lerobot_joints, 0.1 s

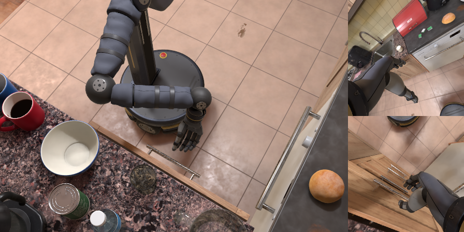R joints 24 77 -37 108 55 -96 -56, 373 -548 937, -12 -87 -48, 7 47 -88, 42, tips 15 18 124, 21 75 125, 4 76 126, -12 76 122, -28 77 109. L joints 131 10 -82 93 -85 98 -97, 438 -54 1332, 0 0 -100, -100 0 0, 96, tips 15 12 123, 21 -106 124, 4 -106 125, -13 -107 122, -28 -104 102. Torso joints 738. Camera 563 -901 2063, -20 37 -91, 91 42 -3
{"right_j1.pos": 24.1, "right_j2.pos": 77.3, "right_j3.pos": -36.5, "right_j4.pos": 108.1, "right_j5.pos": 54.6, "right_j6.pos": -96.1, "right_j7.pos": -56.1, "right_grip.pos": 44, "right_thumb_x.pos": 15.0, "right_thumb_y.pos": 18.2, "right_thumb_z.pos": 123.9, "right_index_x.pos": 21.0, "right_index_y.pos": 75.4, "right_index_z.pos": 125.0, "right_middle_x.pos": 4.1, "right_middle_y.pos": 75.8, "right_middle_z.pos": 125.8, "right_ring_x.pos": -12.4, "right_ring_y.pos": 75.8, "right_ring_z.pos": 121.8, "right_little_x.pos": -27.6, "right_little_y.pos": 77.5, "right_little_z.pos": 109.1, "left_j1.pos": 131.3, "left_j2.pos": 10.2, "left_j3.pos": -82.5, "left_j4.pos": 92.7, "left_j5.pos": -85.4, "left_j6.pos": 98.1, "left_j7.pos": -96.9, "left_grip.pos": 100, "left_thumb_x.pos": 15.0, "left_thumb_y.pos": 12.0, "left_thumb_z.pos": 123.1, "left_index_x.pos": 21.1, "left_index_y.pos": -105.6, "left_index_z.pos": 124.2, "left_middle_x.pos": 4.0, "left_middle_y.pos": -106.2, "left_middle_z.pos": 125.3, "left_ring_x.pos": -12.6, "left_ring_y.pos": -106.9, "left_ring_z.pos": 121.5, "left_little_x.pos": -28.2, "left_little_y.pos": -104.4, "left_little_z.pos": 102.2, "t1.pos": 737.9}

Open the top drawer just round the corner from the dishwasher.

{"right_j1.pos": 23.6, "right_j2.pos": 77.3, "right_j3.pos": -36.9, "right_j4.pos": 108.2, "right_j5.pos": 54.0, "right_j6.pos": -95.6, "right_j7.pos": -56.5, "right_grip.pos": 44, "right_thumb_x.pos": 15.2, "right_thumb_y.pos": 17.9, "right_thumb_z.pos": 124.0, "right_index_x.pos": 20.9, "right_index_y.pos": 75.5, "right_index_z.pos": 125.0, "right_middle_x.pos": 4.1, "right_middle_y.pos": 75.7, "right_middle_z.pos": 125.9, "right_ring_x.pos": -12.5, "right_ring_y.pos": 75.6, "right_ring_z.pos": 121.7, "right_little_x.pos": -27.6, "right_little_y.pos": 77.5, "right_little_z.pos": 109.0, "left_j1.pos": 131.3, "left_j2.pos": 10.2, "left_j3.pos": -82.4, "left_j4.pos": 92.7, "left_j5.pos": -85.4, "left_j6.pos": 98.1, "left_j7.pos": -96.9, "left_grip.pos": 100, "left_thumb_x.pos": 15.0, "left_thumb_y.pos": 12.0, "left_thumb_z.pos": 123.1, "left_index_x.pos": 21.1, "left_index_y.pos": -105.6, "left_index_z.pos": 124.2, "left_middle_x.pos": 4.0, "left_middle_y.pos": -106.2, "left_middle_z.pos": 125.3, "left_ring_x.pos": -12.6, "left_ring_y.pos": -106.9, "left_ring_z.pos": 121.5, "left_little_x.pos": -28.2, "left_little_y.pos": -104.4, "left_little_z.pos": 102.2, "t1.pos": 737.9}
